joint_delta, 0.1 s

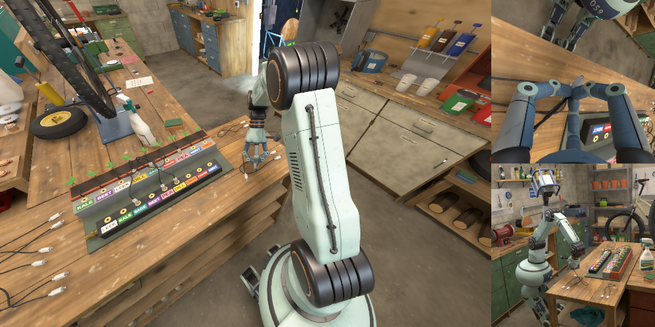R joints 24 32 93 11 83 -112, 359 -129 966, -46 36 -81, 21 93 29, 1, tips 0 -10 132, 5 3 129, -9 6 132. Torso joints 267. Base. Camera 34 165 1510, 50 -37 -78, -60 -80 0

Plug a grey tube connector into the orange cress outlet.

R510448497514511537499t500507495i494496496m509494493
